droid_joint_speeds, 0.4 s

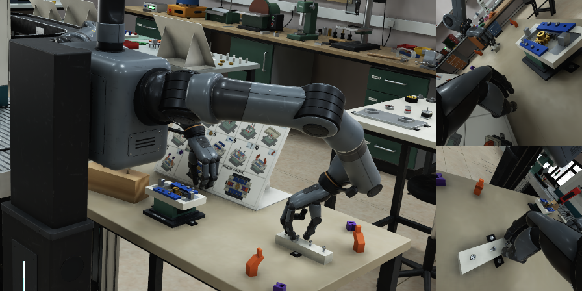R joints 65 86 -101 88 -46 74 44, 404 -341 43, 0 0 -100, -65 76 0, 17, tips 16 30 123, 25 64 125, 6 64 125, -13 40 67. L joints 78 64 -98 119 106 -31 -40, 445 60 46, 0 0 -100, 9 100 0, 19, tips 17 -29 123, 25 -64 125, 6 -64 125, -13 -41 67. Torso joints 703. Base. Camera -892 -1221 734, 71 64 -29, 69 -72 8

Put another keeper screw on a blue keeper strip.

[0.00, 0.00, 0.00, 0.00, 0.00, 0.00, 0.00, 1.00, 0.000, 0.017, 0.001, -0.003, -0.021, 0.000, 0.000, -0.016, 0.000, 0.000, 0.000, 0.000, 0.00, 0.00, 0.00, 0.00, 0.00, 0.00, 0.00, 0.80, 0.000, 0.000, 0.000, 0.000, 0.000, 0.000, 0.000, 0.000, 0.000, 0.000, 0.000, 0.000, 0.000, 0.000, 0.000, 0.000]
